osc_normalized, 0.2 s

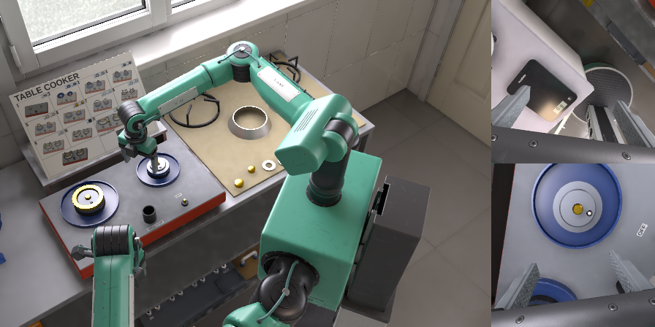R 655 -165 161, 1 0 -100, -100 6 -1, 92. L 406 312 322, 0 0 -100, 0 -100 0, 110. Base. Camera -18 764 1428, 22 -63 -75, -93 -36 3

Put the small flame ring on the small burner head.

[-0.177, -0.239, -0.001, -0.001, 0.001, 0.022, -0.68, 0.000, 0.000, 0.000, 0.000, 0.000, 0.000, -1.00, 0.000, 0.000, 0.000]
